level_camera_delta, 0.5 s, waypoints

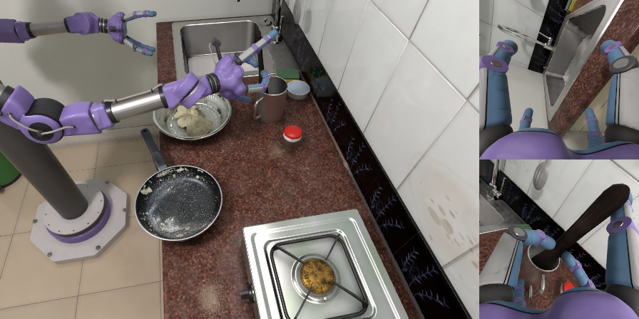R 83 591 843, 81 12 58, 56 18 -81, 24, tips 0 -23 163, 128 0 172, 0 20 162, -139 0 161. L -383 729 1293, 98 20 9, 3 32 -95, 195, tips 0 110 179, 110 0 179, 0 -110 179, -110 0 179. Camera 1634, 1 78 62, 100 -2 0

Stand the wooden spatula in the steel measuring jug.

R501541500500499500485t500504497i502499498m499493495r499500499 L500500500
